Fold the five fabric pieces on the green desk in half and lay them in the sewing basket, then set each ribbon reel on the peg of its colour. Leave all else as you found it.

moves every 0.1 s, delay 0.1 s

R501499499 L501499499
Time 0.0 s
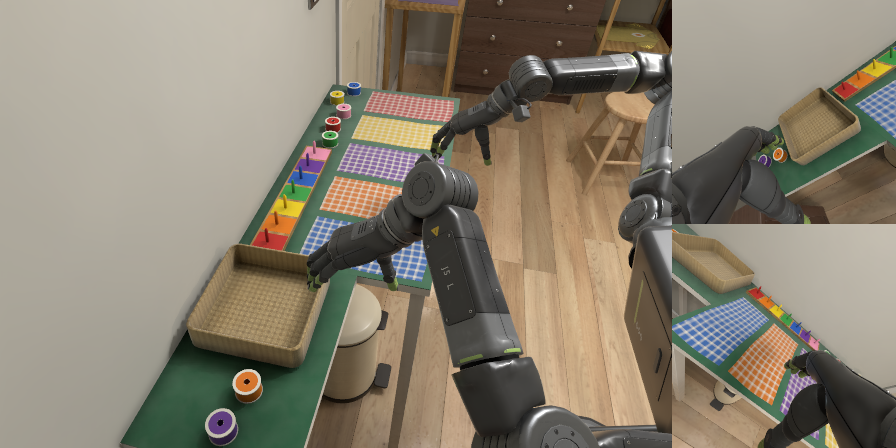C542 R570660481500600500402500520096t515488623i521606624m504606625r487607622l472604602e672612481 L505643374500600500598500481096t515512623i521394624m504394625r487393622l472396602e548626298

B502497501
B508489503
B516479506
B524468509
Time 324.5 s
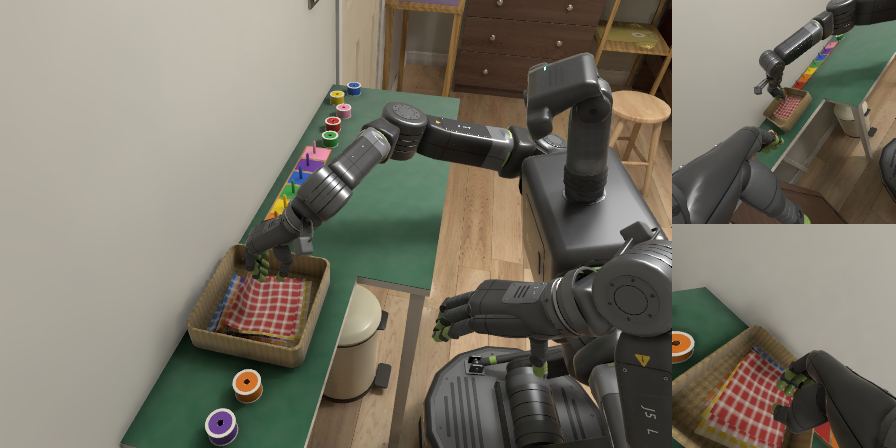C542 R467672402500600500401500512018t515530624i521563625m504563626r487564622l472566609e531634468 L547631336500600501581500441096t515512623i521394624m504394625r487393622l472396602e584645279

hold
R505496508t500494500i500505500m500506500r500506500l500506500
R510492516500501500500t500489500i500511500m500511500r500511500l500511500
R514488526t500484500i500515500m500515500r500515500l500515500e504491528
R517487532500501500500t500483500i500517500m500517500r500516500l500517500e506490534
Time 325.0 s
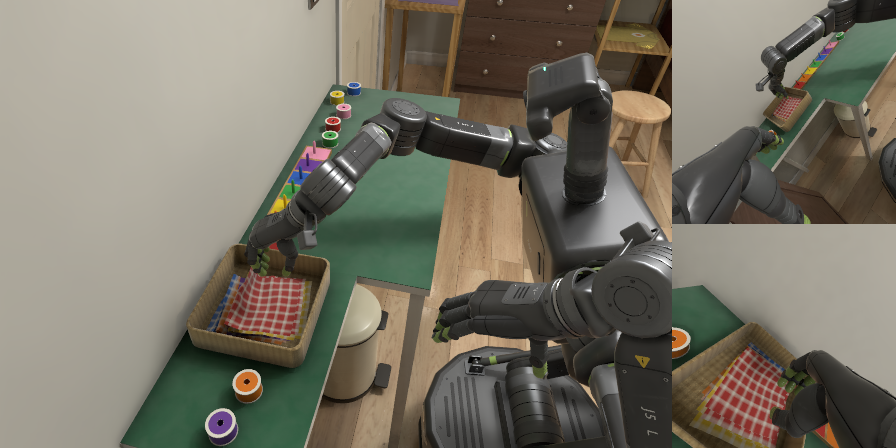C542 R470670407500600500401500513039t515520624i521574625m504574626r487575622l472577610e532632475 L547631336500600501581500441096t515512623i521394624m504394625r487393622l472396602e584645279

R519488540500501500500t500484500i500515500m500515500r500515500l501513499e508491541
R520490544l501506499
R518493547500501500500l500503499
R517496548500502500500
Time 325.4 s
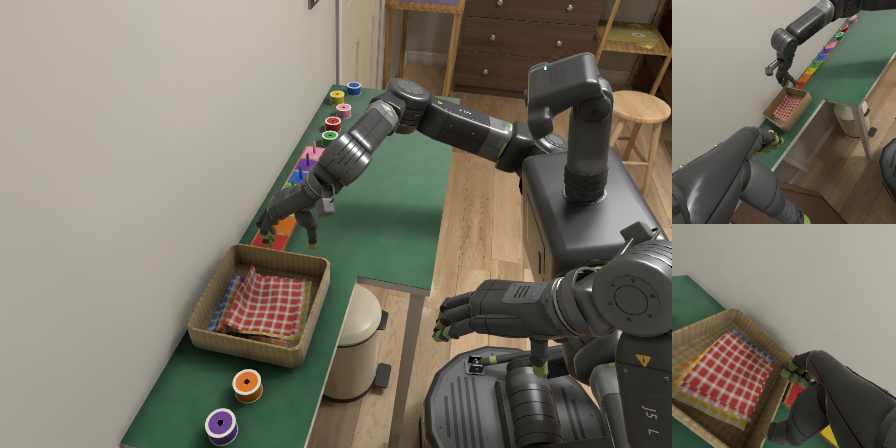C542 R477666424499600500401499514069t515505625i521589625m504589626r487589622l473588609e536630492 L547631336500600501581500441096t515512623i521394624m504394625r487393622l472396602e584645279

R516499549
R516499550500501499500e518503542
R516499550500501499500e522504544
R516499550e524503541
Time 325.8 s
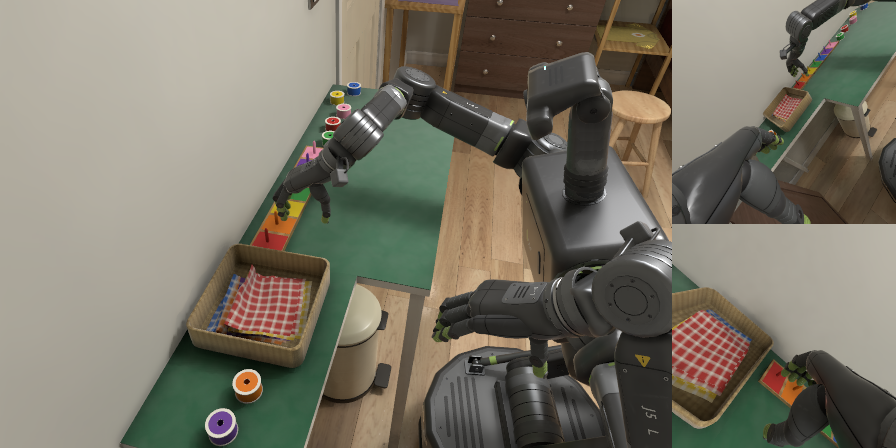C542 R483666443499600500401499516070t515504624i521589625m504589626r487590622l472591608e543632510 L547631336500600501581500441096t515512623i521394624m504394625r487393622l472396602e584645279

R515500549e525505538
R515500549500501500500
R515500549
R516500549500501500500
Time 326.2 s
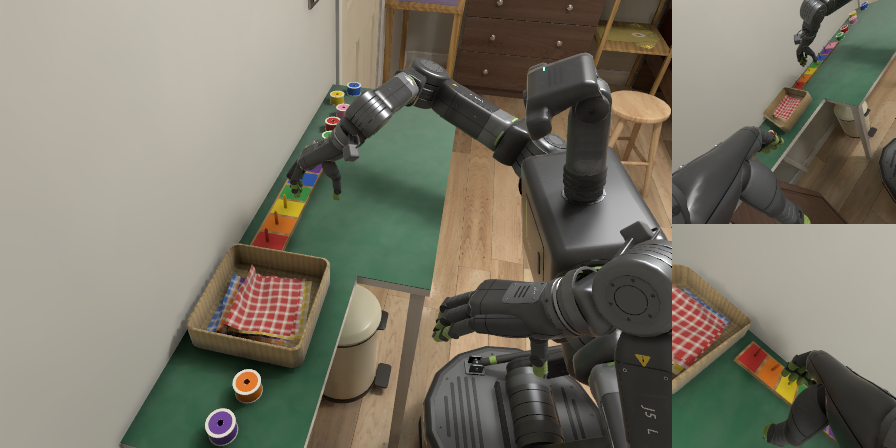C542 R489667463499600500401499517070t515504624i521589625m504589626r487590622l472592608e554635526 L547631336500600501581500441096t515512623i521394624m504394625r487393622l472396602e584645279

R515500549500501499500
R515500548e533508528
R514500545500501499500e532506524
R513499541500501500500e531506521
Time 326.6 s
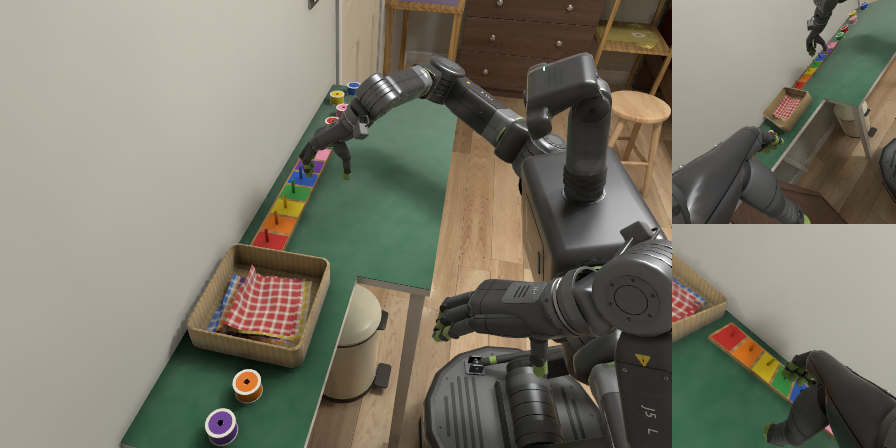C542 R494667482500600500402500518070t515504624i521589625m504589626r487590622l472592608e567638538 L547631336500600501581500441096t515512623i521394624m504394625r487393622l472396602e584645279

R511499533e524507515
R508499525500501500500e518506511
R505500514e509503505
Re504499502
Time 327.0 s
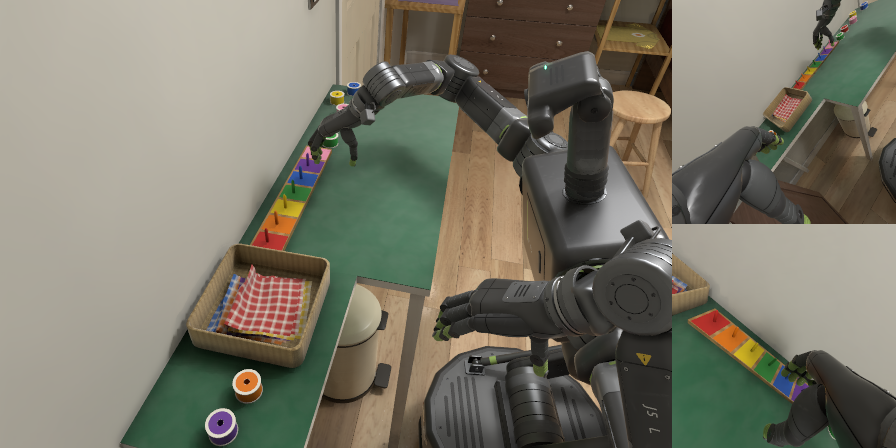C542 R497667492500600499402500519070t515504624i521589625m504589626r487590622l472592608e574640542 L547631336500600500581500441096t515512623i521394624m504394625r487393622l472396602e584645279

hold
hold
hold
hold
B500499500
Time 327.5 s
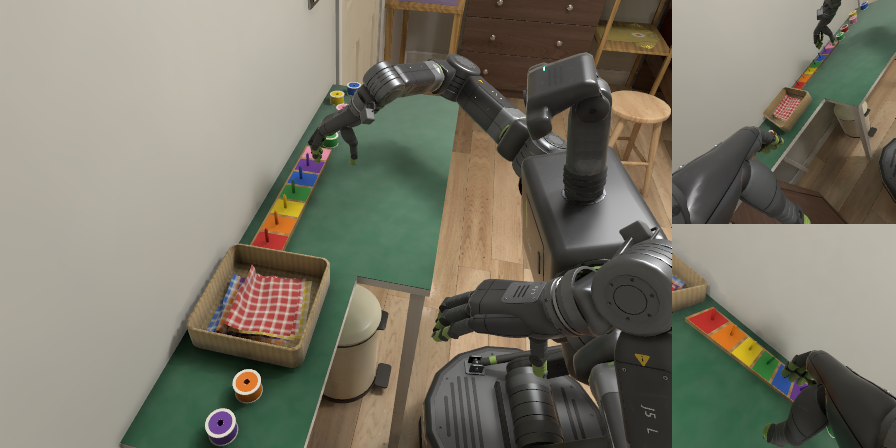C542 R497667492500600500402500519070t515504624i521589625m504589626r487590622l472592608e575640543 L547631336500600501581500441096t515512623i521394624m504394625r487393622l472396602e584645279

B502492496
B506479490
R501500503500500500500 B510463482
R500502507 B513451476
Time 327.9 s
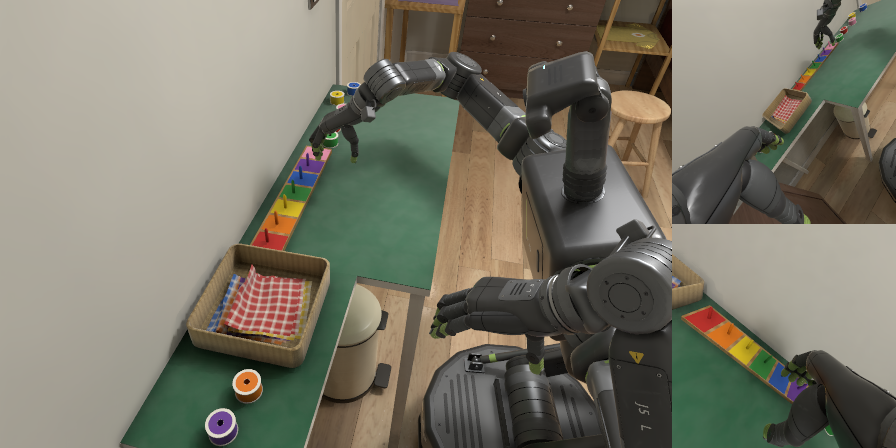C542 R498666498500600501402500521070t515504624i521589625m504589626r487590622l472592608e577640552 L545631341500600501580501440096t515512623i521394624m504394625r487393622l472396602e578645288

B515444473
B516442472
B515445474
B512453477
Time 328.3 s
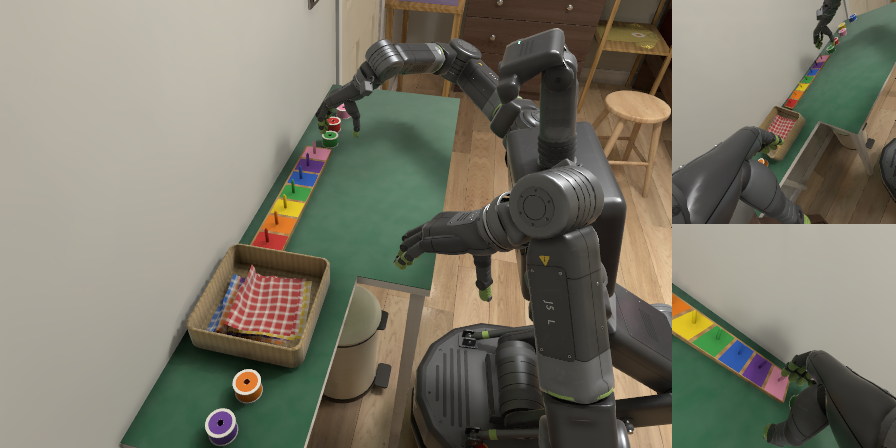C542 R501668533500600500404500529070t515504624i521589625m504589626r487590622l472592608e584640579 L536630373500600500575500434096t515512623i521394624m504394625r487393622l472396602e566645316

B509464483
B505480490
hold
hold
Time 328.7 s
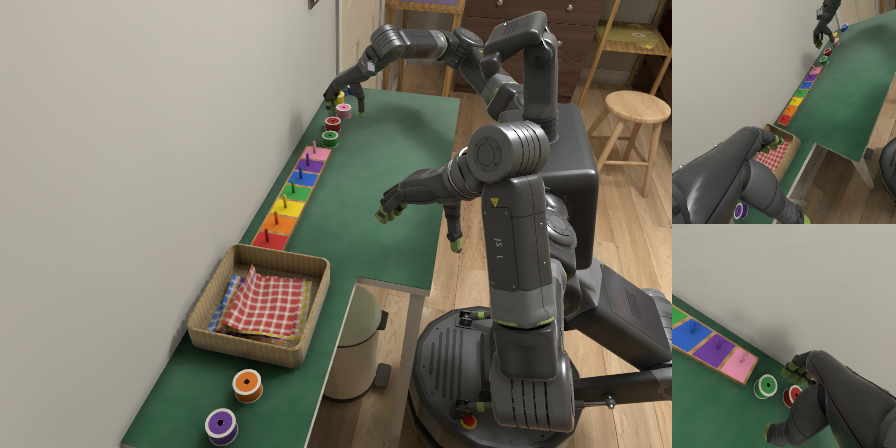C542 R504668552500600499405500533070t515504624i521589625m504589626r487590622l472592608e588640590 L533630390500600500572500431096t515512623i521394624m504394625r487393622l472396602e561645328

hold
hold
hold
hold
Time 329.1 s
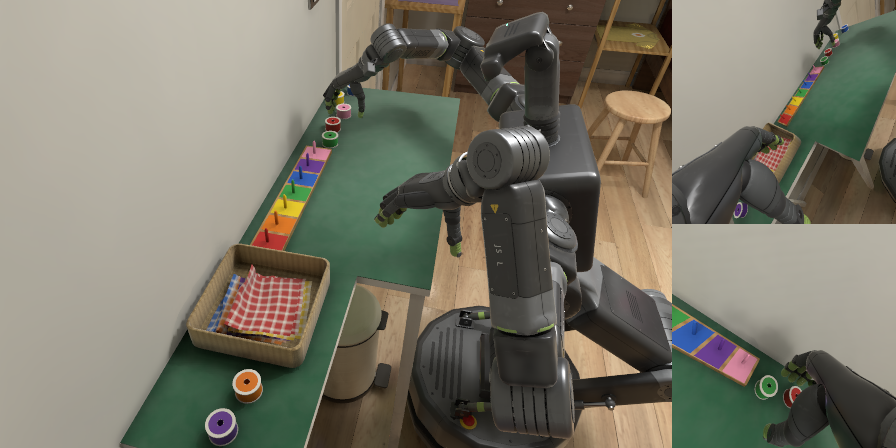C542 R504667550500600500405500532070t515504624i521589625m504589626r487590622l472592608e588640590 L532631388500600501572500431096t515512623i521394624m504394625r487393622l472396602e561645328

hold
hold
hold
Rt500499500i500503500m500502500r500499500
